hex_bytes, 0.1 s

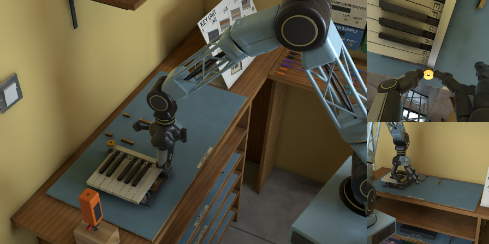R -55 1141 1086, 0 100 0, 24 0 97, 19, tips 0 -21 175, 30 109 168, 0 21 178, -30 111 168. Camera 1223, 0 67 75, 100 0 0

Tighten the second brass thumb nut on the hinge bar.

7FF8018067FF7FF910F8D8008008008007DE8158008008008007E980F
